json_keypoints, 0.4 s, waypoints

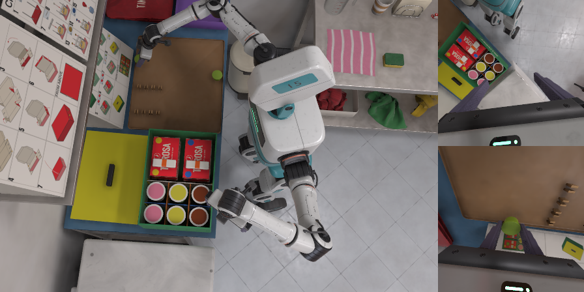R 552 -540 60, 36 -10 -93, 28 96 1, 50. L 337 330 494, 0 0 -100, -64 77 0, 128. Base. Camera 434 482 1836, -9 -28 -96, -98 22 3
{"right": {"points": [508.2, -527.6, 170.9, 542.1, -573.0, 59.6, 561.4, -506.0, 59.9]}, "left": {"points": [336.5, 329.3, 614.3, 289.2, 386.3, 494.3, 384.2, 272.8, 494.2]}, "base": [0.0, 0.0, 0.000]}

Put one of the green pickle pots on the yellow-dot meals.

{"right": {"points": [503.2, -458.8, 244.0, 534.6, -505.3, 132.8, 557.8, -442.5, 133.2]}, "left": {"points": [336.3, 329.5, 614.2, 289.1, 386.5, 494.2, 384.0, 273.0, 494.2]}, "base": [-0.1, 0.0, 0.000]}
